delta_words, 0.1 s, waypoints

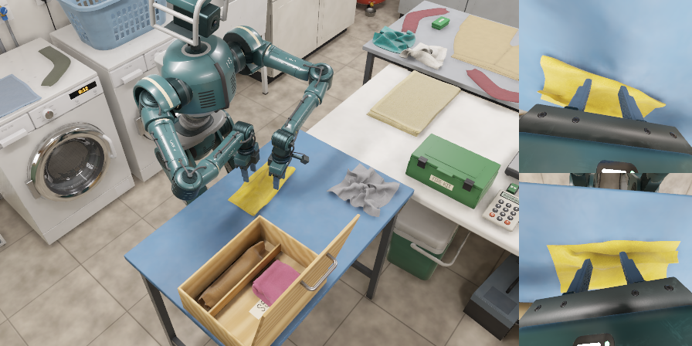R -82 1232 1198, 6 100 -2, 43 -1 90, 50. L 29 1232 1157, -6 100 3, -41 0 -91, 49. Base. Camera 2084, -3 72 70, 100 4 0

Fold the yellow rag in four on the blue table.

R right 7 down 2 away 4 cw 5 L left 6 down 1 near 6 cw 5 open 1 B500500500
